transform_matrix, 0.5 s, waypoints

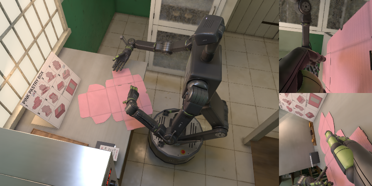R 548 -140 922, -32 87 37, 63 49 -61, 29, tips 56 104 74, 27 141 100, 5 153 101, -18 145 97, -40 124 85. L 441 101 845, 55 -40 -73, 40 90 -19, 96, tips 15 11 123, 20 -102 126, 4 -106 125, -12 -106 122, -28 -104 102. Base. Camera 251 890 2075, 8 -56 -83, -98 -21 4
right matrix: 0.712 0.625 -0.320 0.548 -0.034 0.487 0.873 -0.140 0.702 -0.610 0.368 0.922; gripper: 0.029; thumb: 0.056 0.104 0.074; index: 0.027 0.141 0.100; middle: 0.005 0.153 0.101; ring: -0.018 0.145 0.097; little: -0.040 0.124 0.085
left matrix: -0.732 0.397 0.554 0.441 0.185 0.898 -0.400 0.101 -0.656 -0.190 -0.731 0.845; gripper: 0.096; thumb: 0.015 0.011 0.123; index: 0.020 -0.102 0.126; middle: 0.004 -0.106 0.125; ring: -0.012 -0.106 0.122; little: -0.028 -0.104 0.102
base: 0.000 0.000 0.000

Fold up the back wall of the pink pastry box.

right matrix: 0.881 0.472 -0.026 0.586 -0.203 0.428 0.881 -0.134 0.427 -0.771 0.473 0.939; index: 0.027 0.144 0.096; little: -0.040 0.125 0.084
left matrix: -0.802 0.237 0.548 0.416 0.085 0.954 -0.288 0.092 -0.591 -0.185 -0.786 0.843; thumb: 0.015 0.012 0.123; index: 0.021 -0.106 0.124; ring: -0.012 -0.107 0.122; little: -0.028 -0.104 0.103
